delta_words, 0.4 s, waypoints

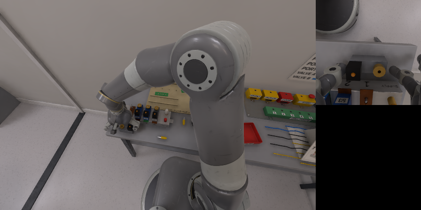R -179 677 318, 0 100 0, -98 0 18, 85, tips 0 -55 176, 30 102 173, 0 53 178, -30 102 173. Camera 731, 0 83 56, 100 0 0

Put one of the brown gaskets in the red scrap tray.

R right 3 up 81 away 16 cw 8 open 6t500497500i500522484m500503500r500522484
